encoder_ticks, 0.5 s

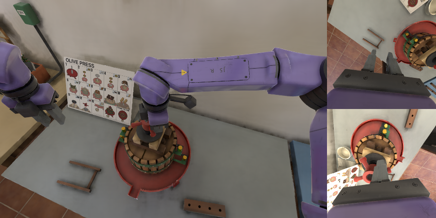R joints 112 19 81 108 79 100 136, 386 17 322, 1 0 -100, -99 -17 -1, 0. L joints 79 81 121 124 48 138 1, 390 329 363, 0 0 -100, 17 -98 0, 32. Torso joints 795. Base. Head 0 52. Camera 125 -2 754, 62 0 -79, 0 -100 0
3323,2261,2973,3274,2943,3180,3595,0,2951,2972,3427,3457,2592,3618,2063,32,795,0,0,2048,2049,2639

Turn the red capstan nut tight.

3301,2082,2965,3032,2953,3194,3524,0,2952,2970,3426,3457,2590,3620,2064,32,795,0,0,2048,2049,2637
